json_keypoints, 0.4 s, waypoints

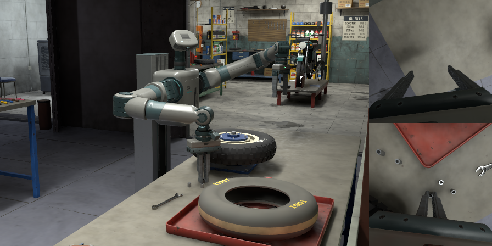R 450 -638 776, 0 0 -100, -70 -71 0, 12. L 554 258 1015, 0 -1 -100, -24 -97 1, 114. Base. Camera 1076 -2225 1354, -40 89 -20, 91 41 0
{"right": {"points": [449.6, -637.8, 895.9, 461.2, -626.5, 775.9, 438.6, -649.5, 775.9]}, "left": {"points": [553.9, 258.6, 1134.8, 537.3, 193.0, 1015.2, 570.0, 322.7, 1014.3]}, "base": [0.0, 0.0, 0.000]}

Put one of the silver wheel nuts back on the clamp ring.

{"right": {"points": [454.1, -626.2, 1031.2, 458.0, -616.8, 911.2, 449.3, -634.9, 911.2]}, "left": {"points": [553.9, 258.6, 1134.8, 537.2, 192.9, 1015.3, 569.9, 322.6, 1014.3]}, "base": [0.0, -0.1, 0.000]}
